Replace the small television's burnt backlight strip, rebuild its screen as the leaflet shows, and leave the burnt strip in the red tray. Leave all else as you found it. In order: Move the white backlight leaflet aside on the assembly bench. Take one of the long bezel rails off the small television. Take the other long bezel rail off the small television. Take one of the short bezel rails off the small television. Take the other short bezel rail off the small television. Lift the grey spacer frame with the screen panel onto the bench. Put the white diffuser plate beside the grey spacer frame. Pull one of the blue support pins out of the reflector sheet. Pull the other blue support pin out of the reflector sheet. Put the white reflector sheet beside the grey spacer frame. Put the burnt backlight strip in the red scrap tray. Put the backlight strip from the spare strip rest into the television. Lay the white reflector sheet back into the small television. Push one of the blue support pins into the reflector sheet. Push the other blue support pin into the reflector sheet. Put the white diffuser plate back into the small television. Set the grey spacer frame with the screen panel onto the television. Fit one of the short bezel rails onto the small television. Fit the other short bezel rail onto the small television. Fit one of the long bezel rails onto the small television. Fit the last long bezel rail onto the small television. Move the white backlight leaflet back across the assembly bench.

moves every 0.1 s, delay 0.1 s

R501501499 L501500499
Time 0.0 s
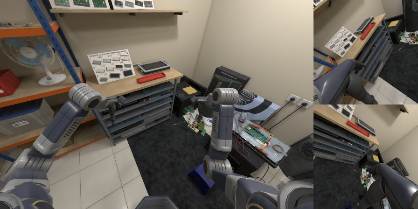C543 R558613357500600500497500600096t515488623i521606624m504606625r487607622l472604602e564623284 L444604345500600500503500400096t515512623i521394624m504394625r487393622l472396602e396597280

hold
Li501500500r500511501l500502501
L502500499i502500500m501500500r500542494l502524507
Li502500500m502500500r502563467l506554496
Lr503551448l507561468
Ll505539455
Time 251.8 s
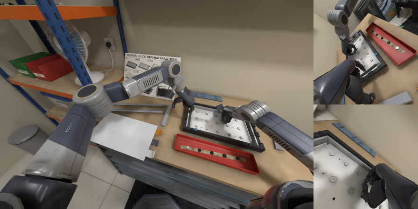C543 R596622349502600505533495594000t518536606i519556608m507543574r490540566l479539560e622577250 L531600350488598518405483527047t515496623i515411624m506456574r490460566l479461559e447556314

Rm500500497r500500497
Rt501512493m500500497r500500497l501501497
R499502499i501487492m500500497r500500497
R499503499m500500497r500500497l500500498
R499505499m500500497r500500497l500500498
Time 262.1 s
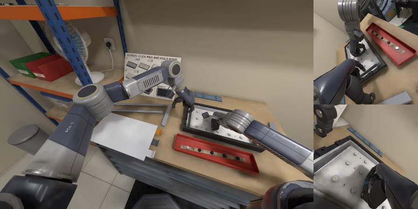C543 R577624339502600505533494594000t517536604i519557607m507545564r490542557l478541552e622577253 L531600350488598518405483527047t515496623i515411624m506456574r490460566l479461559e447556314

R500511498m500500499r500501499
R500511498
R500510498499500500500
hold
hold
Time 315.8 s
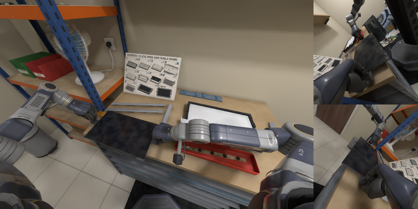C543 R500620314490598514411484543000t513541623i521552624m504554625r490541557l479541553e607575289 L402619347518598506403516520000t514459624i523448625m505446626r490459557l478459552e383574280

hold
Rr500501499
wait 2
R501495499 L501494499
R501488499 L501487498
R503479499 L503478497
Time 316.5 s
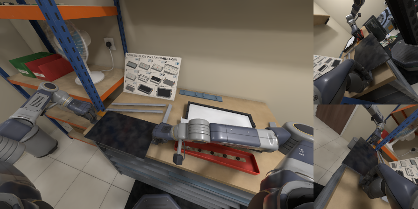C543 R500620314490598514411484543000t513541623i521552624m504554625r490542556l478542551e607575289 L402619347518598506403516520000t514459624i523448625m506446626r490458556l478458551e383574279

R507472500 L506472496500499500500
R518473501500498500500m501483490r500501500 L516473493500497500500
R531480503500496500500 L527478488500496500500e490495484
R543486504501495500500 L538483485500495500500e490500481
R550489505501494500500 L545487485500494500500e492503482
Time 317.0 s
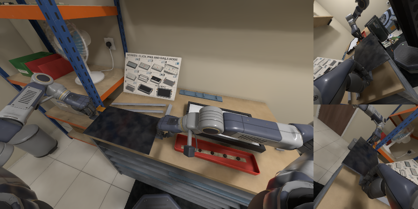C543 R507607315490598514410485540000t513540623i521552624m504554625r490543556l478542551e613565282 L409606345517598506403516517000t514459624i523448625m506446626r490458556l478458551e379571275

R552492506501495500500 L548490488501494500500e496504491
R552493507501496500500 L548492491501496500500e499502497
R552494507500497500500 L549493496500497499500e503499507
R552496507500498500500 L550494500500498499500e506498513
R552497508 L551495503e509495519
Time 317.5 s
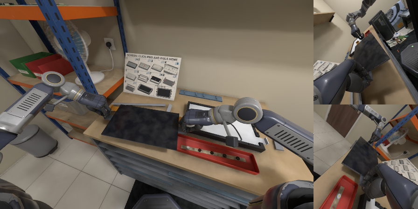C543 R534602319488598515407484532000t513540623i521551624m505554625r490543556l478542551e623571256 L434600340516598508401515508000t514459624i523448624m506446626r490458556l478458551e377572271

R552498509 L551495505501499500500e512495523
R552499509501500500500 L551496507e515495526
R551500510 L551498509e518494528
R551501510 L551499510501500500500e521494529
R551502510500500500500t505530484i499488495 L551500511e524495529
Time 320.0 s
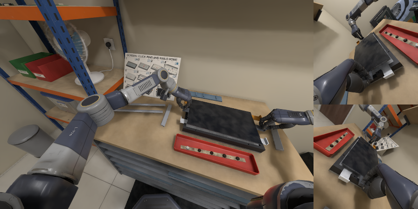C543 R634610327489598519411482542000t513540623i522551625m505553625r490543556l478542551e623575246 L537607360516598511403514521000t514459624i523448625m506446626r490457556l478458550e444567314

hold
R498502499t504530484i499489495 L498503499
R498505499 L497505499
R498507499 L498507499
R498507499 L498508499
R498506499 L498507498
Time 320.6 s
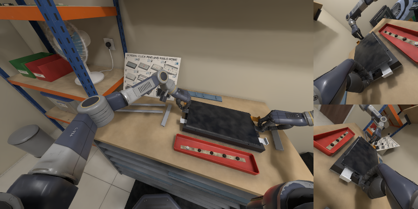C543 R633613327489598519411482542000t514540623i524551625m505553625r490543556l478542551e622576246 L536609360516598511403514520000t514459624i523448625m506446626r490457556l478458550e444568314

R499504498 L499505498
R500502497 L500502498
L501501497
R501500497 L501500496499500499500
R501500497 L501501496
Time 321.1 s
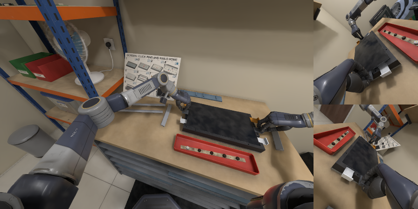C543 R634614326489598519411482543000t514540623i524551625m505553625r490543556l478542551e622577246 L536611359516598511403514521000t514459624i523448625m506446626r490457556l478458550e444569314

R500500497499500499500 L500503497499500500500
R499501498 L499504498499500500500
R499502498498500499500 L499505498498500500500
R499501498498500499500 L499505498498500499500
R499501499498500499500 L499505498498500499500
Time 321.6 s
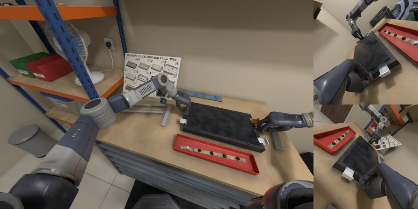C543 R634615326490598517411483543000t514540623i524551625m505553625r490543556l478542551e622577246 L537613359517598508403515520000t514459624i523448625m506446626r490457556l478458550e444570314

R499501499498501499500 L499505498498500499500
R499502498 L499504498498500500500
R499502498499500499500 L499504498498500500500
hold
Li497512494m498521486
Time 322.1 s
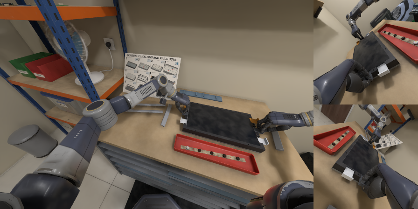C543 R634615326491599514411485544000t514540623i524551625m505554625r490543556l478542551e623576248 L537615359518598504403517520000t514459624i523448625m506446626r490457556l478458550e446572313

R499503498
hold
hold
R499500499 L499500499
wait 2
L499500498
hold
Rt505530484m500483489
hold
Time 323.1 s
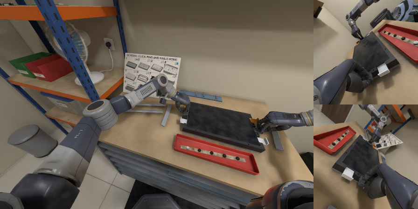C543 R634615326491599513411486544000t514540623i524551625m505554625r490543556l478542551e622576248 L537615359518598504403516520000t514459624i523448624m506446626r490457556l478458550e446572313

hold
Rt503522490i497492496m499488493 Lt504477490i498508497m498516491
Rt501507498i499498499m499496498 Lt501493498i499502499m500505498
Rt500499500i500501500m500501500 Lt500501500i500499500m499499500
Rt500498500i501502500m501502500 Lt500502500i500498500m498498500
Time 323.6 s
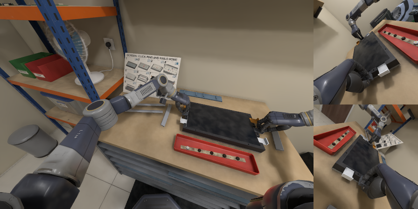C543 R634615326491599513411486544000t514539624i524552625m505554625r490543556l478542551e622576248 L537615359518598504403516520000t514460624i523447625m508446626r490457556l478458550e446572313

Rt500497500i500503500m500503500 L499501499t500503500i500497500m499497500
Rt500496500i500505500m500504500 Lt501504500i500496500m500495500
Rt501494500i500508500m500505500r500498504l500499501 Lt501507499i501494500m500494499r500503503l500501501
Rt501496500r500499504l501498505 Lt501505500r500502506l501502505
Rt501498501i500504501r500498507l500498504 Li500496501r500501505l501503505
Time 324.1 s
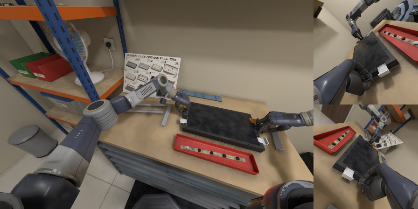C543 R634615326491599514411486544011t514533624i524559624m505560625r490542558l478541552e622576248 L537615359518598504403516520011t515466624i524441625m506439625r490459557l478459551e446572314

Rl500500504 Li500498501r500500503l501501506
Rr500499505l500499504 Lr500500502
R499498499m501501500r500500502l501499504 L499497499r500500502l500500503
R499496498r500500502 L499494498r500500502
R499491498 L499489498r500500502
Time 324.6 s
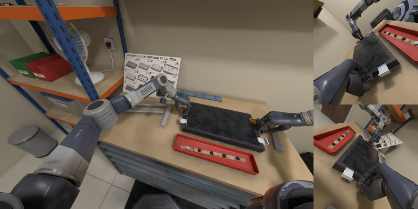C543 R634614326491599514411486544014t515532625i524561626m506562625r490540565l479539559e622576248 L537614359518598504403516520015t515468624i524438626m506438625r490459563l479461558e446572314

R499488499 L499486498r500500502l500500501
R499488499 L499486499r500500502
R499491499 L499490499
R499495499
L499499498
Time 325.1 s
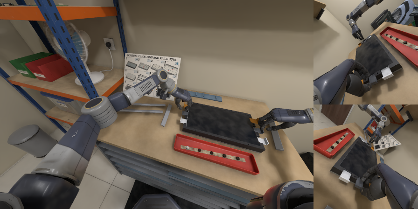C543 R634609326491599514411486544014t515532625i524561626m507562625r490540566l479539559e623573248 L537608359518598504403516520015t515468624i524438626m506438625r490460566l478461559e446569314

hold
L499500499
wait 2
R498500498 L498500499
R497500498
hold
L498501498
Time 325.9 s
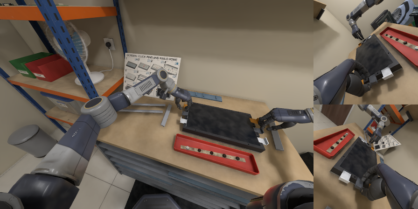C543 R634609326491599514411486544014t515532625i524561626m507562625r490540566l479539559e623573248 L537608359518598504403516520015t515468624i524438626m506438625r490460566l478461559e446569314

hold
hold
Lt500502501i500497501m500501500
Lt500512502i499485503m499509494
Lt500527502i498470502m499518475
Lt500537499i495464498m499518458
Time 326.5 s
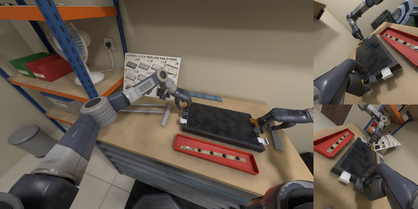C543 R634609326491599514411486544014t515532625i524561626m507562625r490540566l479539559e623573248 L536608359518598504403516520020t515472625i524434627m506440624r490460566l478461559e446569314

Lt501532496i493471495m501509462
Li494485496
Lt500508498m501500492
Lm500499495
hold
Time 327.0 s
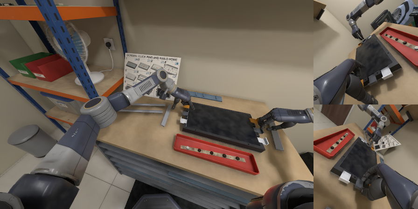C543 R634609326491599514411486544014t515532625i524561626m507562625r490540566l479539559e623573248 L536608359518598504403516520070t516511623i516395624m506457578r490460566l478461559e446569314

Rt500498500i500503501m500499500
Rt500488502i499515503m499492494
Rt500472502i496530502m499482475
Rt500463499i493536498m499482459
Rt500468496i493529495m501493462
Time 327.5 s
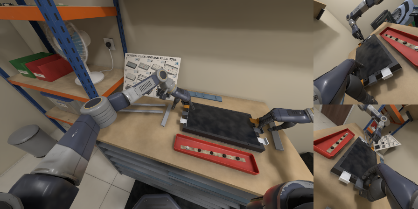C543 R634609326491599514411486544029t515520627i523577629m505552616r490540566l479539559e623573248 L536608359518598504403516520072t515512623i516395624m506456575r490460566l478461559e446569314

Ri494515496m501498478
Rt500491498i497506498
Rm500500495
hold
hold
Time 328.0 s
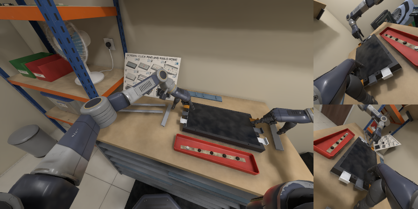C543 R634609326491599514411486544071t515488623i515606624m506542577r490540566l479539559e623573248 L536608359518598504403516520072t515512623i516395624m506456575r490460566l478461559e446569314

L497500499
R500500499499500499500t500503501i500499500 L493500498500500501500t500497501i499501500
R502500498498500498500t500514502i500491502 L487501497500501503500t500486501i499509501
R504501498497501496500t500516501i500488502 L482502497501501505500t500484500i499511501
R505501497497501495500t500512499i500484496 L480503497501501506500i500515496
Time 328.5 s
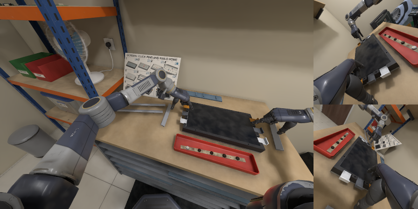C543 R634609326492599512411488544066t515492624i515603624m506544574r490540566l479539559e623573248 L534608359516599504403514520066t515508624i515398625m506456575r490460566l478461559e444569314

R505501497497501495500t500508494i500488493 L481503497500502506500t500492493i500513490e495491501
R506500497496501495500t500509488i500488485 L484503497500502506500t501489487i501514483
R506500498496501495500t501511484i501489486 L487503497501502507500t501489485i501511487
R505500498496500494500t501510487i501490490 L490503497501502507500t501489489i502510493
R505500497497500494500t501511493i501491496 L491503497500502507500t500494496i500499500
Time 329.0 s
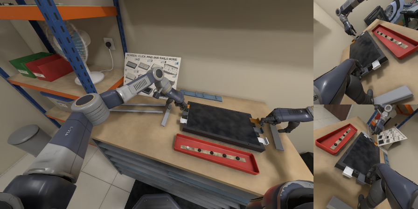C543 R638609325501600505411499546034t516512614i515579611m506544574r490540566l479539559e623569249 L524609358504600505403503524032t516486612i516422609m506456575r490460566l478461559e440565314

R506499497497501495500t500503498i500499499m500500499 L492503497500501507500t500494497i501504499m500500499r500500499l501500499
R506499497496502495500t500503499i500497500m501500500e500489503 L493502496501501506500t500496499i500504500m501500500r500500501l501500500
R505500498496501495500t500502500i500498500m501500500 L494502496501502506500i501506499
R505500498496500495500m500500501 L494503497501502507500r500500501
R506501497496501495500t501502500 L495504497501502507500t501499500m499500500
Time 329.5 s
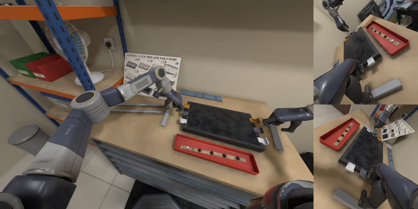C543 R642609324511599498413511547021t516521606i517571608m507544574r490540566l479539559e623565250 L520610357492599506404491526020t516478607i517429608m507456574r490460566l479461559e441562314

R506502497496501494500t500501499i500497499m499500500 L495503497501501506500t500502500m499500500
R505502497496501494500t501504498i501494498m500500497r500500497l500501498 L495503497501501506500t500499499i500504499m500500499r500500499l500500499
R505503498497501495500t500501500i500499500m500500499r499500500l500501500 L495503497501502506500t500499500i499500500m501500500r499500500l499500500
R505505498497501495500i499502501m500500501r500500501l500500501 L495503497501502507500m501500500
R506507497496501495500i499504501 L495503497501502507500m500500501l500500501
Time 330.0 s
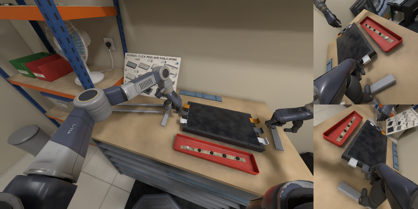C543 R646610322521597491415523548015t517525605i518566606m506544573r490540564l479540558e623563252 L518612356480598508407479529018t517477606i517432607m507456574r490460566l479461559e445560314

R506509497496500495500m500500501 L496504497501502506500i500499500m499500500
R506512497496500495500 L495506497501502506500
R505516496497501496500 L494511498501501504500
R506520496 L493517499501500503500
R505519496 L493518500e500504500
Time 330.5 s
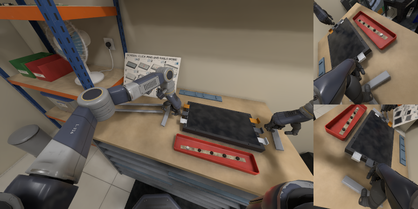C543 R650616321529594483418533546018t517524606i517570607m506544574r490540566l479539560e623564254 L515615355470595511411468532018t517476607i517430608m506456574r490460566l479461560e447560314

R503515497 L495514500
R501508498500500499500 L496509500
R500503498
hold
hold
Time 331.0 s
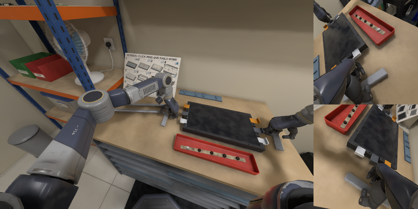C543 R652622320530594483418534547018t517524606i517570607m506544574r490540566l479539560e623567254 L513621356468594511411466531018t517476607i517430608m506456574r490460566l479461560e446562314

hold
R500503499 L498504499500501500500
R501506498e500497503 L497508500
R502509498e499499502 L496511501
R503509497 L495511501
R502509497 L496510500
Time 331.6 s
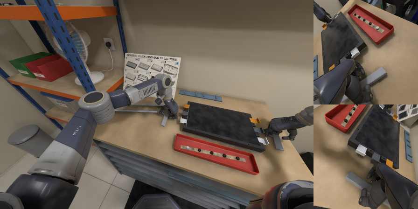C543 R653624320530594483419534547018t517524606i517570607m506544574r490540566l479539560e623567254 L512624356468594511411466532018t517476607i517430608m506456574r490460566l479461560e446563314

R501506498 L497507499
L498503499
R500502499500500500500
Ri500500501
Rt501504500i501496501 L500501499t500496500i500504500
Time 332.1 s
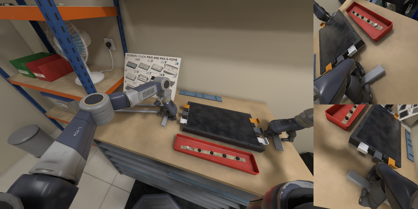C543 R654627319529594483418534547017t517524606i517570607m506544574r490540566l479539560e623568254 L511627357468594511411466532018t517476607i517430608m506456574r490460566l479461560e446565314

Rt501505500 Lt501495500i501505500
Ri501495500
R500502498i500495500 Li501505500
Rt500497500i499500500 Lt500503500i500501500
Rt500500499i500498499m500500499r500500499l500500499 Lt500500499i500503499m500500499r500500499l500500499
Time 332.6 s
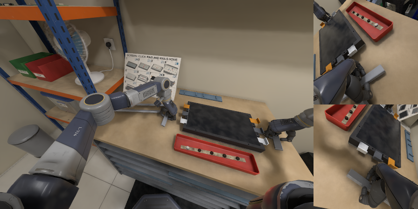C543 R654627319529594483418533547012t517528607i518566608m506544574r490540566l479539560e623568254 L511627357468594511411466532012t517472607i518434608m506457574r490460566l479461560e446565314

R500502498t500504498i501495498m500500497r500500497l500500497 Lt500495497i500505497m500500497r500500497l501500497
Rt500508497i501492497l501500497 Lt500491497i501508497
Rm500500497r500500497 Lm500500497r500500497
Ri501492497m500500497r500500497l501501497 Lm500500497r500500497l501500497
Rm500500497 Lm500500497
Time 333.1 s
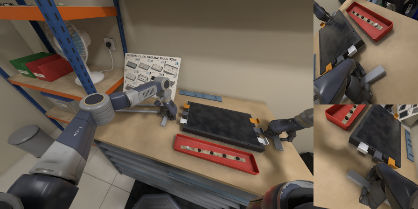C543 R654627319529594483418534547012t517527606i518565607m506544571r490540563l479539557e623568254 L511627357468594511411466532012t517473607i518436608m506456571r490460563l479461557e446565314

R500501498m500500497r500500497 L499500499m500500497r500500497
R500499498m500500497r500500497l500500498 L499498499i502509496m500500497r500499497l500500498
R500495498 L499494499
R499490499t501507497m500500497r500501497l500500498 L499490499m500500497r500499497l500499498
R498490499 L499491499
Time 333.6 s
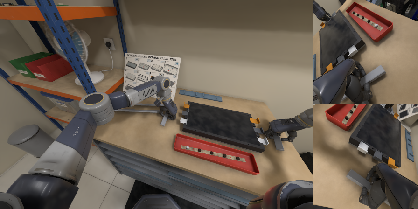C543 R654626319529594483418534547012t517528607i517565608m506544567r490540559l479540553e623568254 L511626357468594511412466532012t517473607i518436608m506456566r490459559l479461554e446564314

R498492499 L499493498
Rm500501498r499501499l500501499 L499497499m500499498r500499499l500499499
hold
hold
Rr500501499l500501499 Lt501492496r500499499l500499499
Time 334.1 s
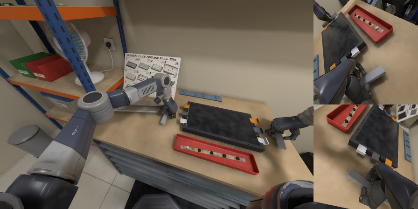C543 R654623319529594483418534547012t518528607i518565608m506544563r490542557l478541551e623566254 L511622357468594511411466532012t517473607i518436608m506456563r490458557l478459552e446563314

hold
hold
R499493499 L499494498
R498486499501499501500 L501487498500500499500
R492478499502498503500 L506481498499500496500
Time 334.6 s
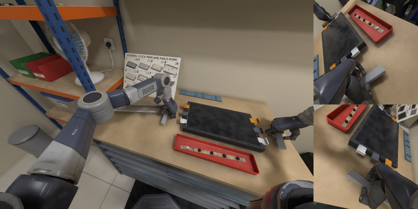C543 R654622319529594483418534547012t518528607i518565608m506545563r490542556l478542551e623566254 L511622357468594511412466532012t518473607i518436608m506455563r490458556l478458551e445563314

R485475500504497506500 L513478496498500493500e505492499
R476477501506495510500 L522480494496499489500
R470483501507494514500 L530484493495499485500
R468489501507493516500e500505496 L533488493495499484500
R467494502507493516500 L533490493495499484500e511508499
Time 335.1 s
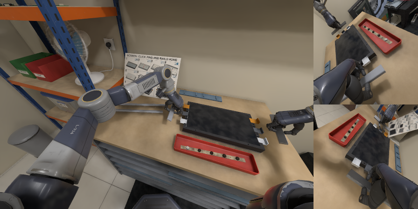C543 R644611320516598493411517543012t518528607i518565608m506545563r490542556l478542551e623565251 L521612355484599506407483533012t518473607i518436608m506455563r490458556l478458551e448562314

R467498502507493516500 L532495493495498484500e510510499
R469503502506493515500 L530501493495499484500e509513498
R475508502505495512500 L524508494496499487500
R482512501503497509500 L516514496497499491500
R490511500502498505500 L508513497499500495500
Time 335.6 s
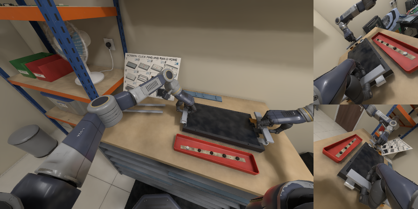C543 R627611322489599505406488531012t518528607i518565608m506545563r490542556l478542551e623572249 L539610351512599496406512531012t518473607i518436608m506455563r490458556l478458551e452568314

R495509499 L503509498500500498500
R498505499 L500504498
hold
L498501499
hold
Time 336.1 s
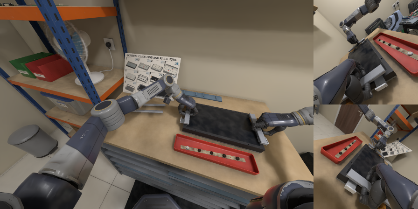C543 R625614323484599506406483530012t518528607i518565608m506545563r490542556l478542551e622576249 L542614351516599495406517530012t518473607i518436608m506455563r490458556l478458551e453572313

hold
hold
R499501499499500499500 L498501499501501500500
R500502499 L498502500502501499500
R500502499499500498500 L498504500502501499500
R499503498 L497505500502501500500
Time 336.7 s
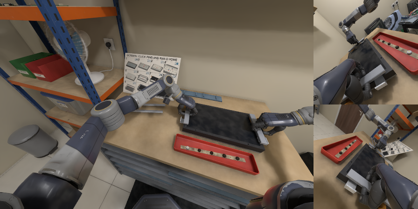C543 R625615323485599505406484530012t518528607i518565608m506545563r490542556l478542551e622576250 L542615351516599496406517531012t518473607i518436608m506455563r490458556l478458551e453572313

R499504498 L498505500501501500500
R499505499 L499505499
R499505499 L499505499
R499504499
Rt499508496r500501500 L499502499
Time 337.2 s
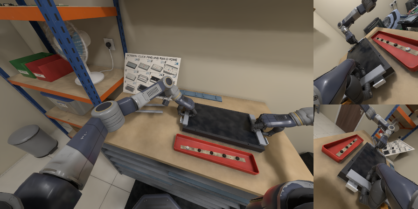C543 R625617323486599505406486530012t518528607i518565608m506545563r490542556l478542551e622576250 L542617351517599497407517533012t518472607i518436608m506455563r490458556l478458551e453573313

hold
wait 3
Rt500513493i502487494m500500501r500500501l500500501 Lt500487494i502514493m500500501l501501501
Rt502520489i504481489 Lt501480489i503520488r500500501
R499502499t502522488i504479488 L498503499t502478488i504521487r500499500
R500504499t502523488m500500499r500500499 L498505499t502477488i504522487l500499500
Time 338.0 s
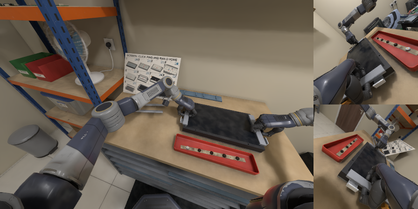C543 R625617323486599505406486530012t517528607i517565608m506545564r490543557l478542551e622577250 L542617352517599497407517533012t518472607i519436608m506455563r490458556l478459551e453573313

R500507499 L498508499t501477488m500500499
R500509498l501500499 L498510500
R500512498 L498513501
R501515498 L497516501
R501516498 L497517501
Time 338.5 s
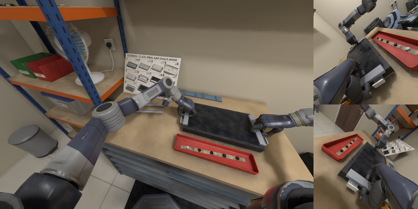C543 R626618324486599506406485530012t519528606i519565607m506545563r490543556l478542551e623577251 L542618352518598497407517533012t517472607i517435608m506455563r490457556l478458551e454574314

R501517498 L497518501
L497518501
hold
hold
R500513498t501518493i502481492 L498514501t502482493i504520491l500500499
R500510498t500515495i501483494 L498511501t501484494i503518493
